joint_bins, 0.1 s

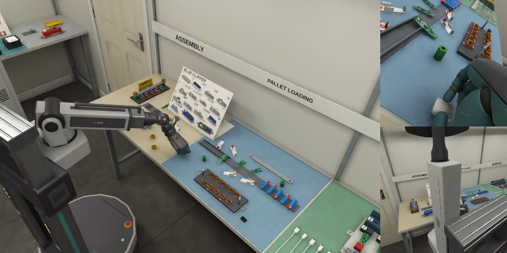R joints 37 74 50 -37 -53 84, 483 -426 838, 17 -3 -98, -18 -98 0, 2, tips 17 31 104, 18 62 105, 6 34 81, -8 31 74, -18 31 66. Torso joints 682. Base. Camera -488 -1187 2065, 61 45 -65, 59 -81 -1

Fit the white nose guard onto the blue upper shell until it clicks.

126 137 124 131 119 125 1 128 128 128 128 128 128 128 128 128 128 128 128 128 128 128 128 128 128 128
